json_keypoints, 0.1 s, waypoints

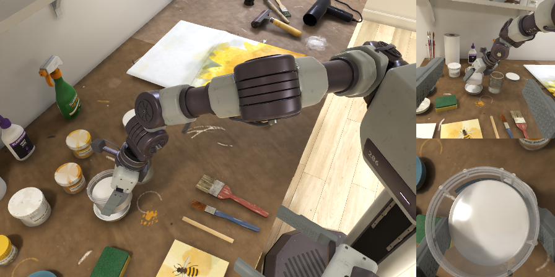R 714 -223 112, 54 0 -84, -25 -95 -16, 90. L 468 87 367, 54 -84 -7, -83 -53 -14, 104. Camera 603 243 832, -19 -61 -77, -95 30 -1
{"right": {"points": [650.1, -223.3, 213.8, 728.2, -170.4, 121.5, 700.5, -275.2, 103.4]}, "left": {"points": [402.9, 187.2, 375.4, 416.4, 53.9, 358.3, 519.9, 119.9, 375.8]}}

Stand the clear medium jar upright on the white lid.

{"right": {"points": [661.0, -250.9, 229.5, 748.8, -215.4, 138.4, 722.1, -318.9, 135.1]}, "left": {"points": [402.8, 186.2, 375.6, 416.4, 52.9, 358.4, 519.9, 118.9, 376.0]}}
